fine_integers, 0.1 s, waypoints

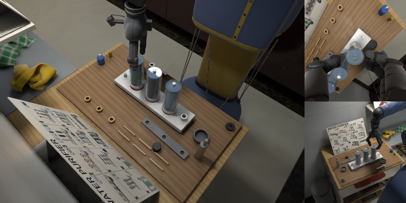R 619 -152 196, 0 -1 -100, -87 -50 1, 57, tips 0 -41 177, 15 40 178, -15 39 178. Camera 1069 230 760, -48 -32 -82, -60 80 4
61895,-15203,19630,27161,-15661,-11,5736,0,-4070,17679,1517,3959,17806,-1517,3872,17778

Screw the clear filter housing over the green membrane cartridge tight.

61824,-15181,19596,31077,-4327,130,5695,0,-4065,17686,1517,3960,17807,-1517,3822,17778
